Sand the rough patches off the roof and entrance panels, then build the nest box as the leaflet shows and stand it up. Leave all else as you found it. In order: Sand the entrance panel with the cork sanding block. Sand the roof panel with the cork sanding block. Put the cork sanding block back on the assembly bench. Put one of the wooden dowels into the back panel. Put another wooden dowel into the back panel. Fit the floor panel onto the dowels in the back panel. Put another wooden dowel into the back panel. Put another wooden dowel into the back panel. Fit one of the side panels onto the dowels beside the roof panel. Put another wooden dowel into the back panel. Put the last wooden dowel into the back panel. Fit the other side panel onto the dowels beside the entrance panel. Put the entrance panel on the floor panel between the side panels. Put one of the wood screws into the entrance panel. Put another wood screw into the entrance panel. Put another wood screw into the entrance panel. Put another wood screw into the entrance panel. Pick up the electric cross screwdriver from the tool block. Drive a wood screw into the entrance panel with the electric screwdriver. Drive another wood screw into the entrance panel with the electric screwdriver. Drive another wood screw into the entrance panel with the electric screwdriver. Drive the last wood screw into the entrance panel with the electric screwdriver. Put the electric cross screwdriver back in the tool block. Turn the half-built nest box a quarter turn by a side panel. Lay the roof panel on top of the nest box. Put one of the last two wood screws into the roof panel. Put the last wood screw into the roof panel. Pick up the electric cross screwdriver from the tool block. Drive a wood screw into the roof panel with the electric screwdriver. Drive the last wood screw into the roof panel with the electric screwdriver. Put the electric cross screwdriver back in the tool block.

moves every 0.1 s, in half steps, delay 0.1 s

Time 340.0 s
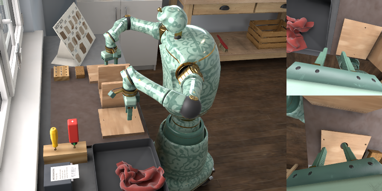C536 R473781694501600500424500435052e492733763 L504755559500600500482500598044e566708522

R486500487502444502500
R488500487500444502500
R488500487500444500500e493522482
R486500487500442500500
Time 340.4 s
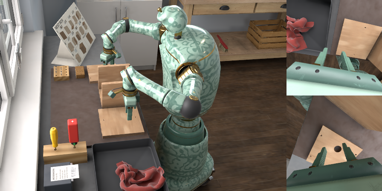C536 R470781692500600500452500412052e491735761 L504755559500600500482500598044e566708522

R487500485500442502500
R489500486500444502500
R488502487500444502500
R488514487500446500500
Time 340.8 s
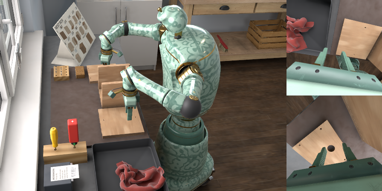C536 R467781689500600500497500400052e489740756 L504755559500600500482500598044e566708522

R490526490500454500500
R493520495500472502500
R498508498500490502500
hold
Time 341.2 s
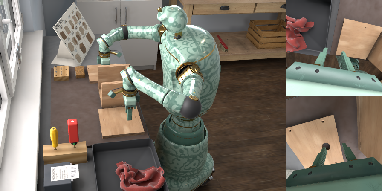C536 R465785687500600500524500403052e489745753 L504755559500600500482500598044e566708522

R502500500500500500500
hold
hold
R500520502
R500540502500502500500
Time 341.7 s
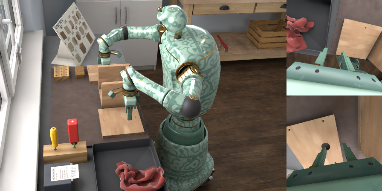C536 R465786687500600500525500403052e489746754 L504755559500600500482500598044e566708522

R500546500
R500534500
R500518500
hold
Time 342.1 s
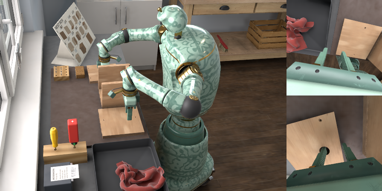C536 R465794687501600500524500403052e491751753 L504755559500600500482500598044e566708522

R502500500
R502500500
hold
hold
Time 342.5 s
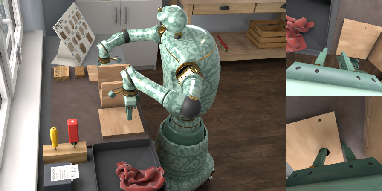C536 R465794687500600500524500403052e491751753 L504755559500600500482500598044e566708522

R500498498500500500460
R500498498500500500460
R500500498500500502463
hold
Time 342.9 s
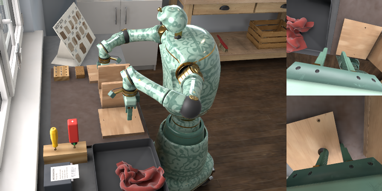C536 R465794687500600500524500403037e491751753 L504755559500600500482500598044e566708522

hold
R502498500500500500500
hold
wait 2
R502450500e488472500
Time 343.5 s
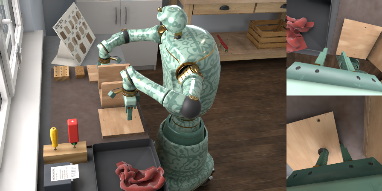C536 R465794687500600500524500403037e491751753 L504755559500600500482500598044e566708522

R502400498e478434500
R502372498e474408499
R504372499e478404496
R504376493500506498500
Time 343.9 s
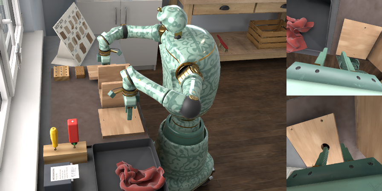C536 R465775686499600500524500403031e487735753 L504755559500600500482500598044e566708522

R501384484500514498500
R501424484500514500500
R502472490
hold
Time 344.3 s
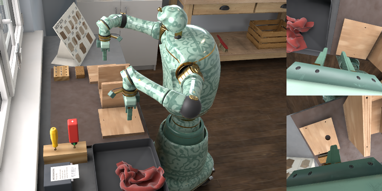C536 R465757684499600500517500401000e484722751 L504755559500600500482500598044e566708522

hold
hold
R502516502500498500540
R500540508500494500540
